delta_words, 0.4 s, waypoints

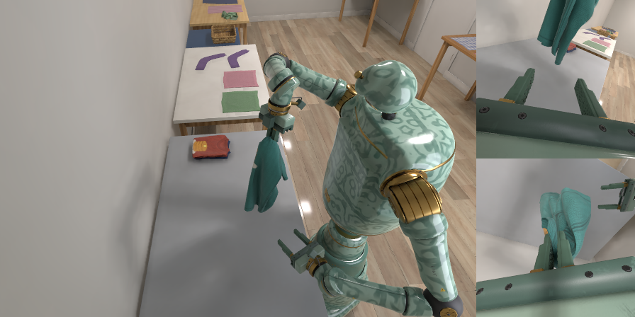R 89 620 707, -13 99 -9, 63 2 -78, 7. L 152 920 518, -53 16 83, 84 -1 54, 65. Base. Camera 1135, -2 70 71, 100 4 0

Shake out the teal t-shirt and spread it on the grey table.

R right 3 near 3 cw 11 tipright 1 open 1 L left 3 down 9 away 13 tipnear 1 close 5 B500500500
